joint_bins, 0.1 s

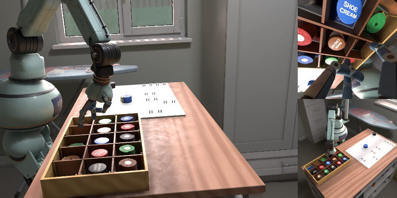R joints 46 44 95 2 57 140, 304 -337 102, -25 21 -94, -95 11 28, 56, tips 0 28 103, 60 35 147, -9 5 147. Torso joints 314. Base. Camera 441 -1333 475, 6 95 -30, 100 -8 -4

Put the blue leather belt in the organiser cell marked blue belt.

118 123 138 127 122 126 100 128 128 128 128 128 128 128 128 128 128 128 128 128
